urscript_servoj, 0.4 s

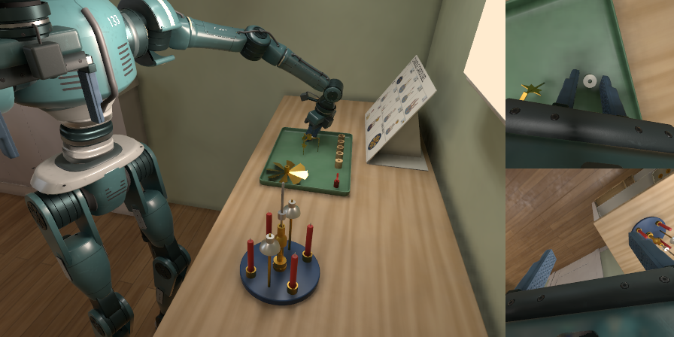R joints 128 56 -100 116 -61 100 -120, 362 -229 404, 0 0 -100, 0 100 0, 110. L joints 65 64 -102 42 97 -76 -33, 342 645 20, -35 8 -93, 21 98 0, 32. Torso joints 499. Base. Camera 815 -423 598, -48 70 -53, 83 56 -1
servoj([2.2401, 0.9778, -1.7504, 2.0181, -1.0715, 1.7510, -2.0890]) # right
rq_move(0) # right
servoj([1.1310, 1.1089, -1.7812, 0.7315, 1.6855, -1.3261, -0.5712]) # left
rq_move(181) # left
set_torso([0.499])
set_base([0.000, 0.000, 0.0000])

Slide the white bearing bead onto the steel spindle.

servoj([1.1329, 1.1139, -1.7833, 0.7442, 1.6787, -1.3211, -0.5599]) # left
rq_move(254) # left
set_base([0.000, 0.000, -0.0002])
